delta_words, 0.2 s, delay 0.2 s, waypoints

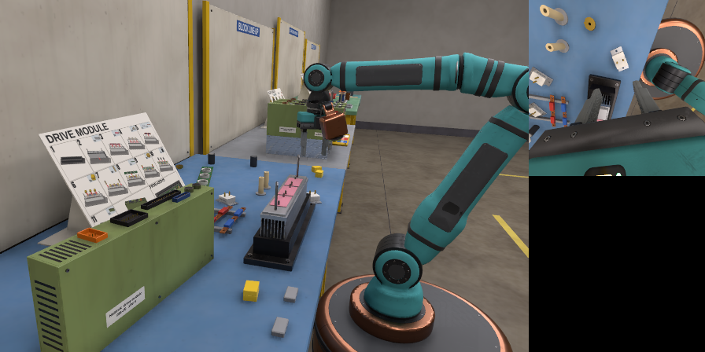R 165 262 1177, -1 100 -1, 98 1 19, 56. Camera 433, 1 28 96, 100 -4 0

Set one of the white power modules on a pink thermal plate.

R right 10 down 92 away 21 tipaway 1 ccw 10
